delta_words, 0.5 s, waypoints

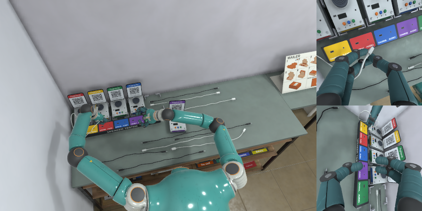R -141 1173 774, -78 55 29, -18 -65 74, 25, tips 0 -22 130, 12 20 131, -12 20 131. L -376 1230 779, 14 95 27, 98 -11 -15, 0, tips 0 5 144, 12 -11 147, -12 2 144. Base. Camera 1388, -1 80 59, 100 1 0

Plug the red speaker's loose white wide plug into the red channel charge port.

R right 88 up 14 near 14 tipaway 0t500500500i500500500m500500500 L left 18 down 21 away 16 tipnear 3 cw 15 tipleft 16t500474483i500526487m500515491 B500500500
